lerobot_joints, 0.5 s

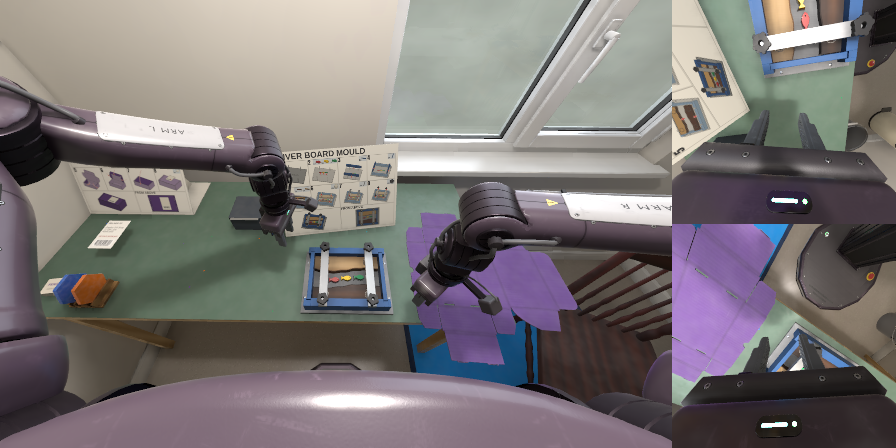R joints 107 59 -117 136 -75 -3 126, 323 -210 174, 0 0 -100, -62 78 0, 42. L joints 112 27 -126 99 -62 15 -125, 493 141 174, 1 1 -100, -97 25 0, 42. Torso joints 752. Base. Head 0 52. Camera 130 -1 696, 61 0 -79, 0 -100 0
{"right_j1.pos": 107.1, "right_j2.pos": 58.9, "right_j3.pos": -117.4, "right_j4.pos": 136.2, "right_j5.pos": -74.8, "right_j6.pos": -3.1, "right_j7.pos": 126.2, "right_grip.pos": 38, "left_j1.pos": 111.7, "left_j2.pos": 27.2, "left_j3.pos": -126.4, "left_j4.pos": 98.6, "left_j5.pos": -61.7, "left_j6.pos": 14.6, "left_j7.pos": -125.2, "left_grip.pos": 38, "t1.pos": 752.0, "forward.pos": 0.0, "left.pos": 0.0, "turn_left.pos": 0.0, "pan.pos": 0.0, "tilt.pos": 52.1}

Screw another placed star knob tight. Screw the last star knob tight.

{"right_j1.pos": 109.0, "right_j2.pos": 69.7, "right_j3.pos": -119.5, "right_j4.pos": 137.2, "right_j5.pos": -77.5, "right_j6.pos": -4.1, "right_j7.pos": 116.7, "right_grip.pos": 38, "left_j1.pos": 111.5, "left_j2.pos": 35.0, "left_j3.pos": -126.0, "left_j4.pos": 101.4, "left_j5.pos": -64.3, "left_j6.pos": 12.3, "left_j7.pos": -130.6, "left_grip.pos": 38, "t1.pos": 752.2, "forward.pos": 0.0, "left.pos": -0.1, "turn_left.pos": 0.0, "pan.pos": 0.0, "tilt.pos": 52.1}
